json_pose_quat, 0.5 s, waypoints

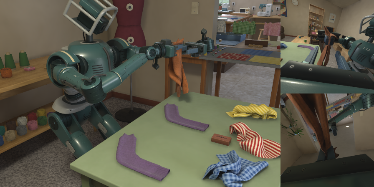R 482 142 1113, 28 96 1, -96 28 8, 4. L 490 174 1086, -27 -96 0, -96 27 1, 56. Base. Camera 1035 -1054 1362, -51 78 -35, 84 54 -2
{"right": {"position": [0.482, 0.142, 1.113], "rotation": [0.551, -0.399, 0.578, 0.451], "gripper": 0.004}, "left": {"position": [0.490, 0.174, 1.086], "rotation": [0.566, 0.429, -0.562, 0.423], "gripper": 0.056}, "base": [0.000, 0.000, 0.000]}

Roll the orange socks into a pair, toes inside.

{"right": {"position": [0.481, 0.142, 1.112], "rotation": [0.551, -0.400, 0.578, 0.450], "gripper": 0.000}, "left": {"position": [0.477, 0.125, 1.085], "rotation": [0.566, 0.429, -0.562, 0.424], "gripper": 0.053}}
